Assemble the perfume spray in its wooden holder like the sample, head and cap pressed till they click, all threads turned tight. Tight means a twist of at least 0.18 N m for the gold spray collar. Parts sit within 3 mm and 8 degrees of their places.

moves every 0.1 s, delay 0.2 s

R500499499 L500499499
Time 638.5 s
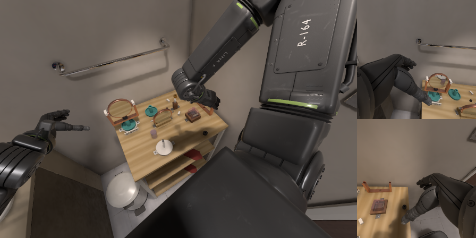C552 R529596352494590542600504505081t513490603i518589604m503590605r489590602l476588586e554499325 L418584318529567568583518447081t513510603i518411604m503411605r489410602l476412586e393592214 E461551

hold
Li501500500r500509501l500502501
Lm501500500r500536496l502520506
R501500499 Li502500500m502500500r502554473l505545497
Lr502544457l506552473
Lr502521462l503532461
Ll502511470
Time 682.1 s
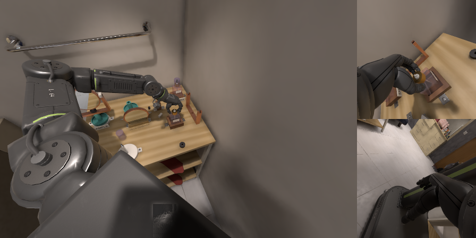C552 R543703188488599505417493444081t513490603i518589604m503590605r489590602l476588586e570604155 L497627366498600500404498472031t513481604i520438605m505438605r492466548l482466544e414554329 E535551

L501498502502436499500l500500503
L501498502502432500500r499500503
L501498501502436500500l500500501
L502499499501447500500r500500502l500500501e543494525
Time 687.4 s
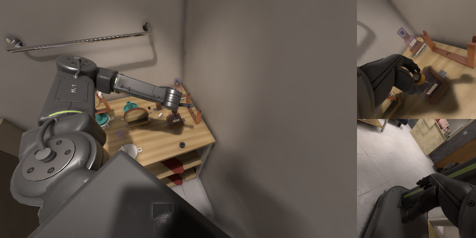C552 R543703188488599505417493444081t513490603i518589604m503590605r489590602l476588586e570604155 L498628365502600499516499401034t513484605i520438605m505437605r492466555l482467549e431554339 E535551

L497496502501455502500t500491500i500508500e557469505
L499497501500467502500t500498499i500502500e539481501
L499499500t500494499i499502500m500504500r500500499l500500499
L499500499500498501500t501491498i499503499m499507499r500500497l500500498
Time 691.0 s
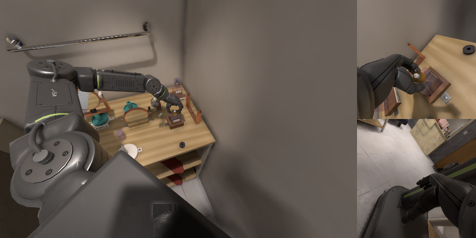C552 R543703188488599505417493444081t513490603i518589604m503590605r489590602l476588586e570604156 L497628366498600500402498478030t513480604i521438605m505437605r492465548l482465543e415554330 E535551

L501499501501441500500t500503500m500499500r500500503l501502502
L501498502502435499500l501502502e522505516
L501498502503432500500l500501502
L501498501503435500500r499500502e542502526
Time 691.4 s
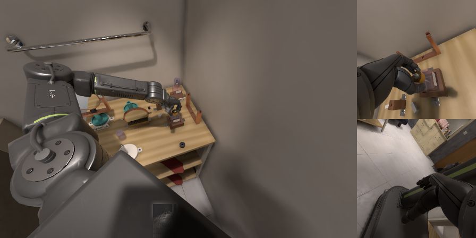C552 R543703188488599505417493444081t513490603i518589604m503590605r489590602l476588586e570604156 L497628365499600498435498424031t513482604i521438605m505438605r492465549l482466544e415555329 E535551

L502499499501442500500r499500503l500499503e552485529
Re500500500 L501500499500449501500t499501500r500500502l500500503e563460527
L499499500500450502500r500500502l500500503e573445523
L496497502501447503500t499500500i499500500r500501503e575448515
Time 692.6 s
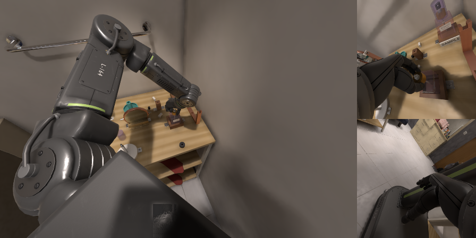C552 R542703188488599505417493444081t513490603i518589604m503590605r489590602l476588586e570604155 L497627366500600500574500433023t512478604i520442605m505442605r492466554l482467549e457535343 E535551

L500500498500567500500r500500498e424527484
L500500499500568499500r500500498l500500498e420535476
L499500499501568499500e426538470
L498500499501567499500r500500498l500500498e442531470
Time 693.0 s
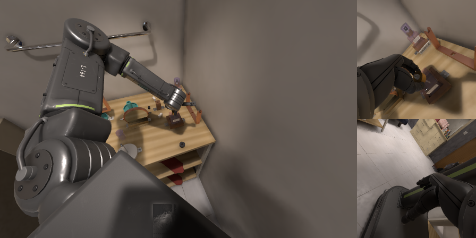C552 R543703188488599505417493444081t513490603i518589604m503590605r489590602l476588586e570604155 L497627366500600499510499401022t513478604i520442605m505443604r492466551l483467546e439538341 E535551

L498499500501562499500e460522476
L499499500500555499500
L499499500500549499500t500489497r500499498l500499499e491505494
L500499501500546499500e499505500
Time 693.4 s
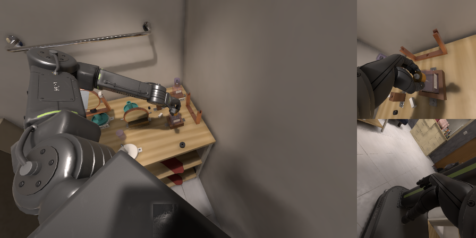C552 R543703188488599505417493444081t513490603i518589604m503590605r489590602l476588586e570604156 L497628366498600499442498419022t513477604i520442605m505443604r492466550l482467545e418549331 E535551

Re500500500 L500499501500545498500e503511502
L500499500500546498500
L500499499500552499500
L501499499500559499500m500504499r499499500l500499500
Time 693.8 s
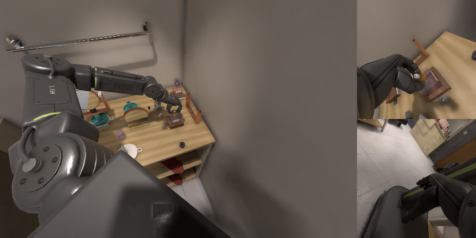C552 R543703188488599505417493444081t513490603i518589604m503590605r489590602l476588586e570604155 L497628366498600500406498467022t513477604i520442605m505443604r492465548l482466543e416551330 E535551

L502498499499549498500t500495499i500504499m500502499r500499500
L502498499499527498500t501500500i500499500m500499500r500501500l500501500
L500498499500497499500t500501500r500501500l500501500
L499499498501470501500t500501500i500498500m500498500
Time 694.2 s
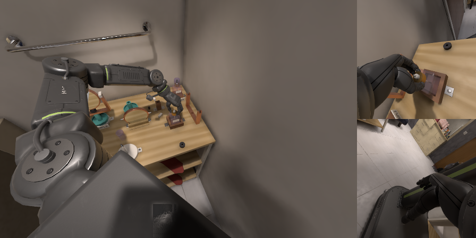C552 R543703188488599505417493444081t513490603i518589604m503590605r489590602l476588586e570604155 L497628366499600500407499536023t513478604i520442605m505443605r492465548l482465543e423555335 E535551

L498499498501454501500t500502500i500498500m500498500
L499499499501449500500t500503500i500497500m500497500
L500499499500449499500i500498500
L501499499500450499500
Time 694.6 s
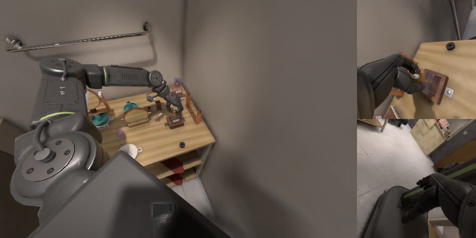C552 R543703188488599505417493444081t513490603i518589604m503590605r489590602l476588586e570604155 L497628366499600500403499523027t513480604i520440605m505441605r492466548l482466543e420554333 E535551

L502498498500451499500r500500501l501500501
L502498498501450499500t500501500m500499500r500500503l500500503
L501498500501444499500
L501499501502437499500t500502500r500500505l500501504
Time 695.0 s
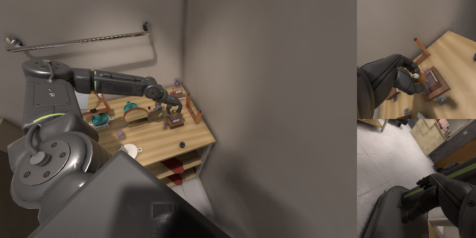C552 R543703188488599505417493444081t513490603i518589604m503590605r489590602l476588586e570604156 L497628366498600499408498462031t513482604i520438605m505439605r492466548l482466543e414554329 E535551

L501498502502433499500
L501498501502433500500r500500504l501500503e539505525
L502499500501438500500r500500502e548493528
Re500500500 L502501498500444501500e563467530
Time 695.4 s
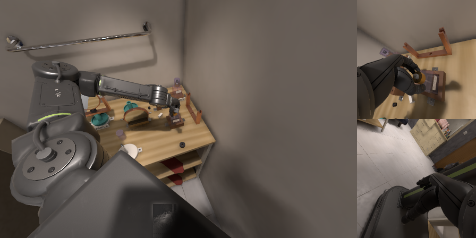C552 R543703188488599505417493444081t513490603i518589604m503590605r489590602l476588586e570604156 L497628366500600499463499407033t513484604i520438605m505438605r492466553l482467548e419556332 E535551

L500500499500447502500r500500501l500500501e574448526
L497497502501446503500e577445518
L496495503501449503500t500496500i500505500m500500501e567457509
L497495502501458502500t500490500i500510500m500499500e550473503
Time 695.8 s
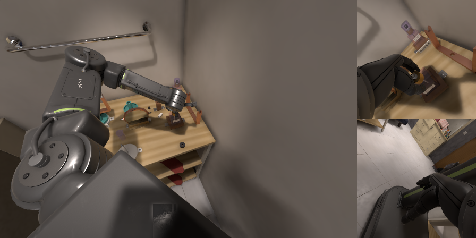C552 R543703188488599505417493444081t513490603i518589604m503590605r489590602l476588586e570604156 L498629365502600498532498405034t513484604i520438605m505437605r492466555l482467549e438548341 E535551

L499497500501472501500t500497500i500501500m500501500e532484500
L499498500500485501500t500494499i500501499m500505499r500500498l500500499
Lt501490497i499503498m500508498l500500498
Lt501489497i499505499r500500497l501500498
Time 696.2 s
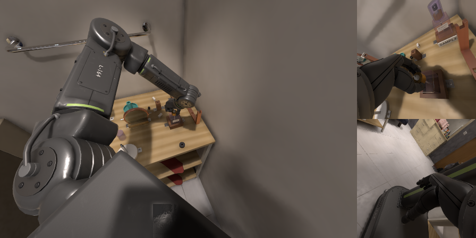C552 R542703188488599505417493444081t513490603i518589604m503590605r489590602l476588586e570604156 L497628366500600500575500434027t512480605i520443606m505437605r492466556l482467550e457536344 E535551

Lt501489497i499506499m500506499l501500498
Lt501494499i500504500m500504500r500500498l501499498
L499500499500501500500r500500498
L499501499500503500500t500494499m500503499r500500498l500500498
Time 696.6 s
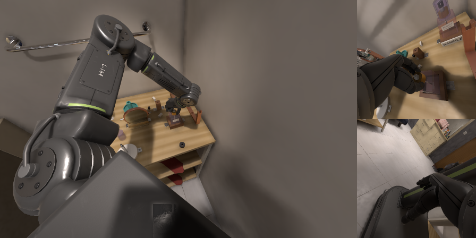C552 R543703188488599505417493444081t513490603i518589604m503590605r489590602l476588586e570604155 L497627366500600500579500438023t513477604i520442605m505441604r492466553l483467548e459536344 E535551

L499501499500514500500t500491498i499505499m500504499r500500498l500500498
L499501500500535500500
L499501499500554500500t500490498m500505499r500500498l500500498e460499495
L499501499500564499500t500488497i499506499r500500498
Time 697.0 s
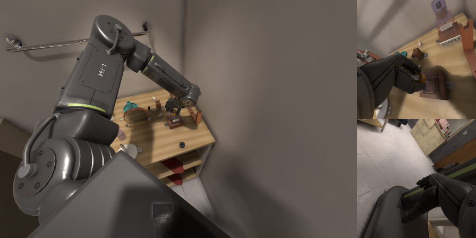C552 R542703188488599505417493444081t513490603i518589604m503590605r489590602l476588586e570604155 L497627366499600500575500434023t513478604i520443605m505442605r492466551l482467545e458536344 E535551

L500501498499568499500t500486497r500499498l500499499e425522485
L500501498499568499500m500505498l500499499e420533478
L499500499500569499500t500487497m500506498e423538471
L498500499501569499500t501488497r499499499l500499499e436535469
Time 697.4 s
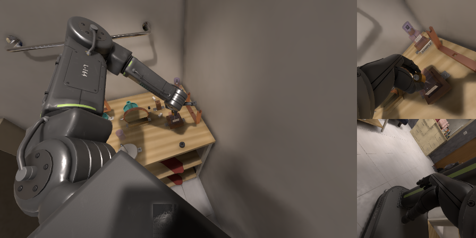C552 R543703188488599505417493444081t513490603i518589604m503590605r489590602l476588586e570604156 L497628366500600499514499401022t513478604i520443605m505442605r492466548l482466544e441537341 E535551

L498501499501565499500e455526474
L498500500501557499500
L499500501501549498500e489504492
L499500501501545498500e496504498
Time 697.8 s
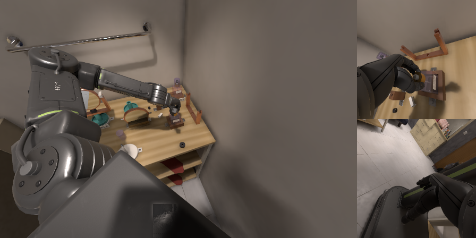C552 R543703188488599505417493444081t513490603i518589604m503590605r489590602l476588586e570604156 L498628366498600498445498417022t512477604i520443606m505442605r492465547l482465543e418549332 E535551

Re501500500 L499500501500544499500e502510502
L500500501500545499500
Re500500500 L500500500499549499500e514514510
L500500500499556499500t498489497i499508498r500499500
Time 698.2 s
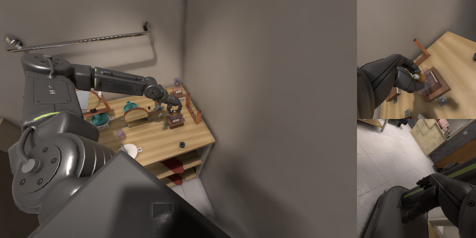C552 R543703188488599505417493444081t513490603i518589604m503590605r489590602l476588586e570604156 L497628366499600500407499464022t513477604i520443606m505442605r491465547l482465543e416551330 E535551

L501500499499554498500t499493498i500505499m500504499
L501499499t500499500i500501500m500501500r500501500
L501499499500506499500t501501500i500499500m500499500r500501500
L500499499500475500500t500501500i500498500m500498500
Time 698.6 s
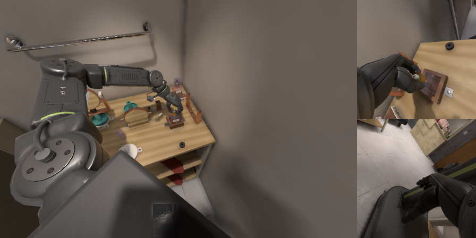C552 R543703188488599505417493444081t513490603i518589604m503590605r489590602l476588586e570604156 L497628366499600500405499532022t513477604i520443606m505442605r491464547l482465543e423555335 E535551

L499500499500455500500t500501500i500497500m500497500
L499499499500448500500t500502500i500497500m500497500e475491485
L500498499501450499500t499498500i500503500m500501501r500501506l500502505
L501498499501458499500t499495500i500502500m500504501r500501508l501503508
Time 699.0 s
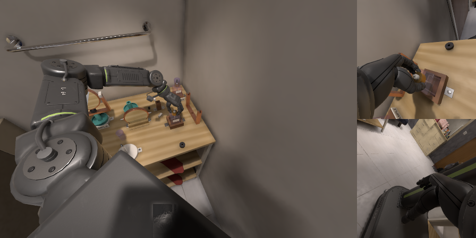C552 R543703188488599505417493444081t513490603i518589604m503590605r489590602l476588586e570604155 L497628366499600500402499518027t514480605i520441606m505440605r491465547l482465542e420555333 E535551

L502499498500468498500m500505500
L501499499500481499500t499498500m500506500
L501500500500494499500t501497499i499504499m500502499
L500500500500511500500t502491498i499506499m500504498r500500499l500499499
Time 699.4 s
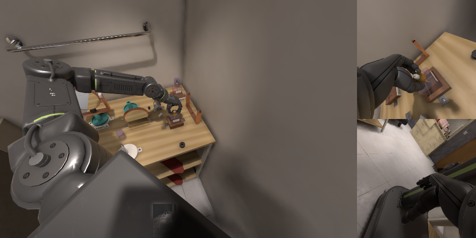C552 R543703188488599505417493444081t513490603i518589604m503590605r489590602l476588586e570604156 L497628366499600500406499465024t512478605i520441606m505441606r491466554l482468549e415553329 E535551

L499500500500525501500t503485496i499508498m500506497r500500497l500500498
L499500500500539501500l501500498
L500500500500550500500t501487496l501500498
L501499499500553499500t500487496i499508498m500506498r500500498l501500498
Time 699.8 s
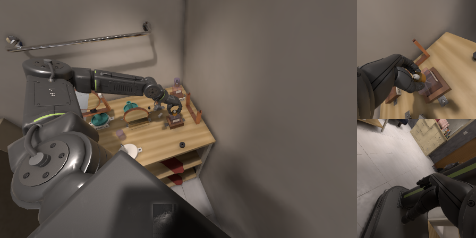C552 R543703188488599505417493444081t513490603i518589604m503590605r489590602l476588586e570604156 L497628366499600500404499471022t513478605i520442606m505443605r491466554l482467549e415553330 E535551

L501499499500549498500t499487496i499509498r500500498l500500498
L501499498500535498500t500493498i499504499m500503499r500500499l500500499
L501498498500518499500t501500500i500499500m500499500r500500501l500500501
L500495498500500500500t501500500
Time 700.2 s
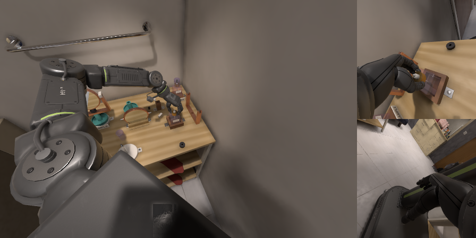C552 R543703188488599505417493444081t513490603i518589604m503590605r489590602l476588586e570604156 L497628366499600500403499523022t514477604i520442605m505443605r492466552l483467547e422555334 E535551

L500490499500488501500t500501500i500498500m500498500
L500489499500477500500t500501500i500497500m500498500
L500492499500467500500t500502500i500497500m500497500
L499497499500458500500t499504500i500497500m500497500r500500501l500500501
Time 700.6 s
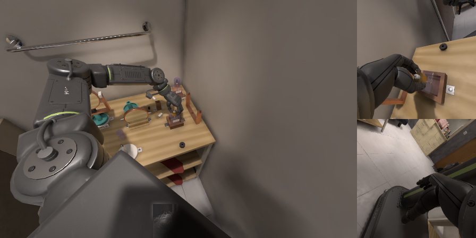C552 R543703188488599505417493444081t513490603i518589604m503590605r489590602l476588586e570604155 L497627366500600500409500541025t514479605i520441606m505442605r492466552l482467548e423556335 E535551

L499499499500453500500r500500502
L500499499501451500500l500500501
L501498498501451499500m500499500r500500502l500500501
L502498498500450499500t499501500i500501500l500500501
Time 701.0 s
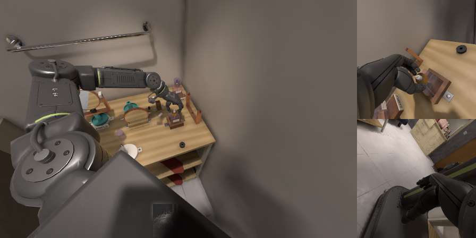C552 R543703188488599505417493444081t513490603i518589604m503590605r489590602l476588586e570604156 L497625366499600500400499493032t514483605i520437606m505438605r492466553l482467548e416554330 E535551

L501499499500448499500
L501499501501442499500
L501498502502437500500
L501498502502433500500e534502524
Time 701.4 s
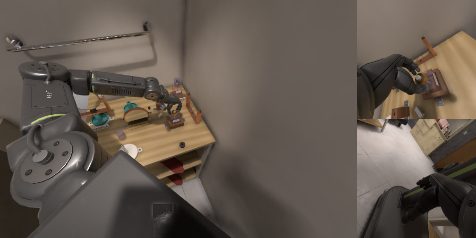C552 R543703188488599505417493444081t513490603i518589604m503590605r489590602l476588586e570604156 L497625365499600498422498437034t513484605i520437606m505437605r492466555l482468550e413554328 E535551

L501498501502434500500
L502499499501443500500e550484529
L501500499501453501500e557463525
L499499500501460502500e559450521
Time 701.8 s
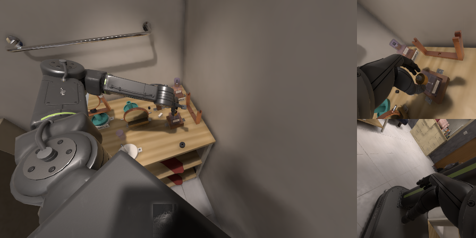C552 R543703188488599505417493444081t513490603i518589604m503590605r489590602l476588586e570604156 L497625366500600499489499401034t513484605i520438606m505437605r492466555l482468550e423556335 E535551

L497498502501461502500e559452514
L497497502500458502500e559459508
L497497501500459502500t500494500i500506500m500505500e552469504
L498497500500465501500t500489500m500511500e541479501
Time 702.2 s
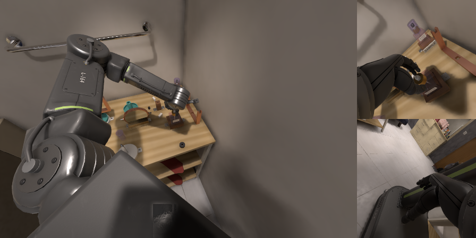C552 R543703188488599505417493444081t513490603i518589604m503590605r489590602l476588586e570604156 L498626366501600500541499409034t513484605i520438606m505437605r492466555l482468550e442543342 E535551

L499498500500475501500t500494500i500506500
L499498500500486501500t500495500i500506500m500506500
Lt501496498i499503499m500501498
Lt501492498i499503499m500502498r500500499l500499499
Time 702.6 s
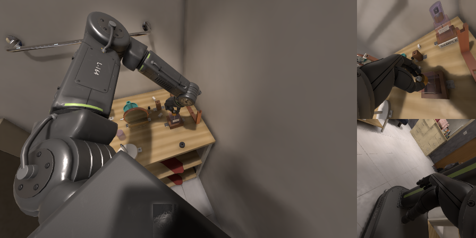C552 R542703188488599505417493444081t513490603i518589604m503590605r489590602l476588586e570604155 L497625366501600500573500432023t512478605i520443606m505443606r492466555l482468550e457534343 E535551

Lm500502498r500500498l501499498
Lt501494498i500502499m500503499
Lt501494498r500500498l501500498
Lt501493498i500502499m500504498r500500498l500500498
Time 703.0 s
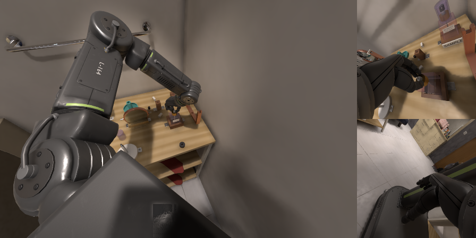C552 R543703188488599505417493444081t513490603i518589604m503590605r489590602l476588586e570604156 L497625366500600500578500438015t513474604i519447605m505445605r492466554l482467548e458534343 E535551

L500503499500502500500t501492498i500502500r500500498l500500498
L500508499500504500500t501491497i500503499m500505498r500500498l500500498
L499511499500513500500t501490497m500506498r500500498e499500500
L499511500499527500500t501489497i499504499m499507498l500499499e489499499
L499511500499540500500t501488496i499505499r500499498l500499499e474502498
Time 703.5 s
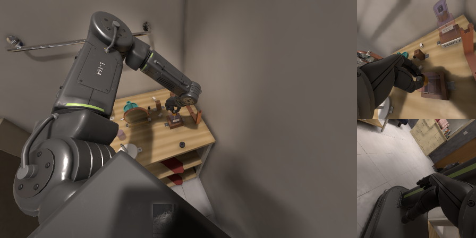C552 R543703188488599505417493444081t513490603i518589604m503590605r489590602l476588586e570604156 L497625367499600501576501436015t513473603i520447604m506444605r492466551l482467545e458534344 E535551

L499511500499547500500t501487496i499506499m499508497e461509497
L498511500499549500500t502486495m500509497l500499499e452517495
L499511500498550500500e444526491
L499511500499550500500t501484495i500507498m500509497r500499499e441534486
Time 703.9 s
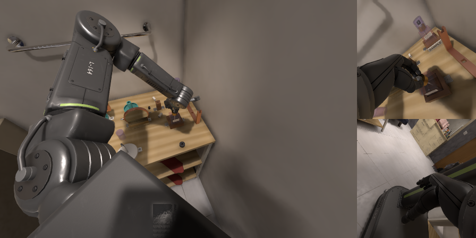C552 R543703188488599505417493444081t513490603i518589604m503590605r489590602l476588586e570604157 L497625367500600501539501408015t513473603i519447604m505444605r492465549l482466544e450534343 E535551

L500511500499550500500e441537481
L500511500500543501500e452533481
L501511500500527501500
hold
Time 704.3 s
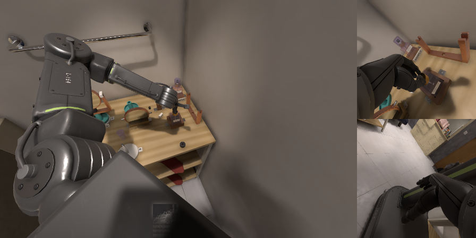C552 R543703188488599505417493444081t513490603i518589604m503590605r489590602l476588586e571604157 L498625367500600500481501402014t521472603i519446604m504446605r492465548l482465544e430543339 E535551

hold
hold
L502505499499502500500t495486495r499499499l500500499
L502499499t494491497i500505499m501503498r499500500l500501500
